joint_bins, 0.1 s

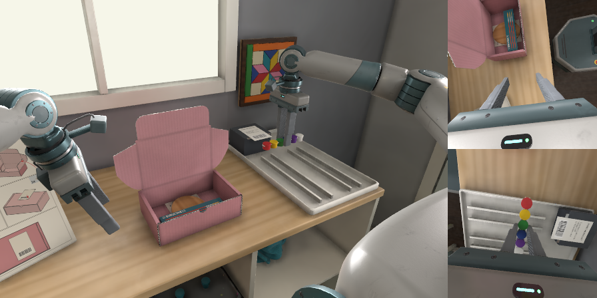R joints 99 41 -88 82 95 -98 -49, 687 -296 121, 1 -1 -100, 100 1 1, 25. L joints 114 63 -103 115 109 -73 -38, 549 277 137, 13 -33 -94, -99 -4 -12, 75. Torso joints 517. Base. Camera 13 301 534, 78 -43 -46, -48 -88 1

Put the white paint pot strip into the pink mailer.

128 127 130 141 130 128 142 38 128 128 128 128 128 128 128 150 128 128 128 128
